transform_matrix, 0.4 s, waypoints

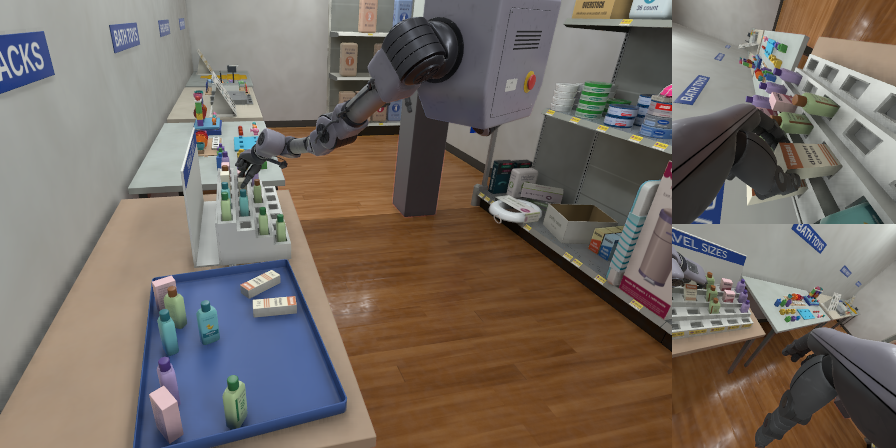R 432 -248 468, 0 0 -100, 100 0 0, 96, tips 15 -12 123, 26 105 124, 5 106 125, -16 106 122, -40 102 103. L 742 200 204, 28 47 -84, -86 50 0, 36, tips 15 -20 125, 23 -71 126, 5 -71 125, -12 -43 56, -28 -40 51. Base. Camera -492 954 742, 63 -63 -44, -70 -72 3
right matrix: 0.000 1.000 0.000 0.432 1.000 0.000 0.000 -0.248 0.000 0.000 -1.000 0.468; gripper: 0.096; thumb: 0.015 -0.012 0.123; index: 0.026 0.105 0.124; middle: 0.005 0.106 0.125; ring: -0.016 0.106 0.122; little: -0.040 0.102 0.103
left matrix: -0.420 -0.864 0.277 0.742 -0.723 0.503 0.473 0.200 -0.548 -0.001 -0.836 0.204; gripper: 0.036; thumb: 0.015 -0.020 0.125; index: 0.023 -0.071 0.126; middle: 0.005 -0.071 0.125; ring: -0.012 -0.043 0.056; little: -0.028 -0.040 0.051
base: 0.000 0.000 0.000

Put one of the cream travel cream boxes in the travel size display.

right matrix: 0.000 1.000 0.000 0.433 1.000 0.000 0.000 -0.248 0.000 0.000 -1.000 0.468
left matrix: -0.420 -0.864 0.277 0.742 -0.724 0.503 0.473 0.200 -0.548 -0.002 -0.837 0.200; gripper: 0.023; thumb: 0.015 -0.021 0.124; index: 0.023 -0.070 0.126; little: -0.027 -0.040 0.051
